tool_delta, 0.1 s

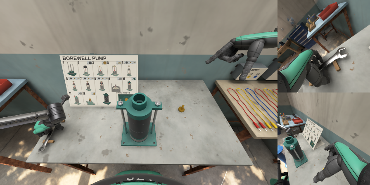R 288 210 306, -45 84 -31, -57 -1 82, 70, tips 15 -12 123, 16 101 125, 7 44 74, -10 41 66, -21 39 60. L -450 552 240, -10 100 -1, 100 10 1, 17, tips 18 -24 107, 17 -69 107, 6 -44 75, -10 -40 66, -21 -39 59. Base. Head 0 45. Camera 553, 0 74 68, 100 0 0

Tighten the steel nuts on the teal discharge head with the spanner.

R500500500500500500499t500500500i500504498m500500500r500500500l500500500 L499500498496500500500t499500499i500500500m500500500r500500500l500500500 B500500500 E500500
